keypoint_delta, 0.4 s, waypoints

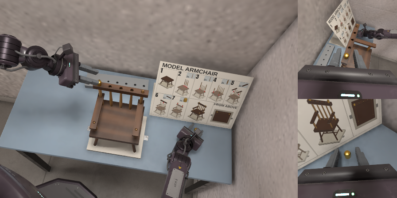R 358 1172 420, 52 53 67, 79 -1 -61, 43. L -108 794 465, 80 60 9, 12 -1 -99, 32. Base. Camera 1191, 9 89 44, 99 -10 0

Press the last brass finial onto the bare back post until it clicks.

R500501500533501475466501527 L500500500 B500500500
